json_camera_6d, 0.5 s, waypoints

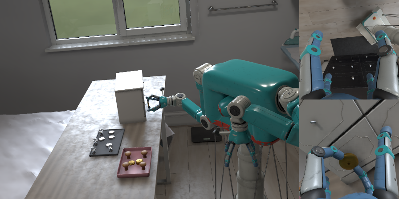R -14 28 2335, -99 12 -1, 10 87 49, 31, tips 0 -23 111, 82 0 120, 0 22 111, -83 0 119. L 352 221 1412, 12 91 40, -57 -26 78, 126, tips 0 73 123, 73 0 123, 0 -73 123, -73 0 123. Base. Camera 1065, -11 -91 -41
{"right": {"position": [-0.014, 0.028, 2.335], "rotation": [-0.068, -0.487, 0.871, 0.096, 0.865, 0.492], "gripper": 0.031, "thumb": [0.000, -0.023, 0.111], "index": [0.082, 0.000, 0.120], "middle": [0.000, 0.022, 0.111], "ring": [-0.083, 0.000, 0.119]}, "left": {"position": [0.352, 0.221, 1.412], "rotation": [-0.811, 0.322, -0.489, -0.572, -0.263, 0.777], "gripper": 0.126, "thumb": [0.000, 0.073, 0.123], "index": [0.073, 0.000, 0.123], "middle": [0.000, -0.073, 0.123], "ring": [-0.073, 0.000, 0.123]}, "base": [0.000, 0.000, 0.000]}

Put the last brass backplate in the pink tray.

{"right": {"position": [0.013, 0.020, 2.331], "rotation": [-0.069, -0.487, 0.871, 0.095, 0.865, 0.492], "gripper": 0.016, "thumb": [0.000, -0.010, 0.103], "index": [0.085, 0.000, 0.118], "middle": [0.000, 0.002, 0.098], "ring": [-0.082, 0.000, 0.119]}, "left": {"position": [0.351, 0.222, 1.412], "rotation": [-0.811, 0.321, -0.489, -0.572, -0.263, 0.777], "gripper": 0.126, "thumb": [0.000, 0.073, 0.123], "index": [0.073, 0.000, 0.123], "middle": [0.000, -0.073, 0.123], "ring": [-0.073, 0.000, 0.123]}, "base": [0.000, 0.000, 0.000]}
